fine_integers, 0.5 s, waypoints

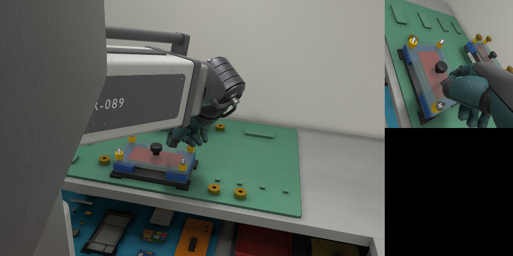R 502 -268 88, -5 -2 -100, 94 34 -6, 0, tips 34 81 94, 29 112 115, 6 30 81, -9 28 79, -24 32 77. Base. Camera -204 -227 536, 88 -7 -47, -5 -100 5
50207,-26754,8820,-17786,-25492,713,0,3391,8068,9441,2895,11186,11521,556,2998,8068,-868,2803,7920,-2358,3178,7684,0,0,0

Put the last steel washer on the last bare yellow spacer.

52892,-25265,9814,-19830,-23873,776,0,3331,7856,9436,2851,11057,11541,556,2898,7368,-824,2574,6854,-1849,2905,6433,-22,9,0
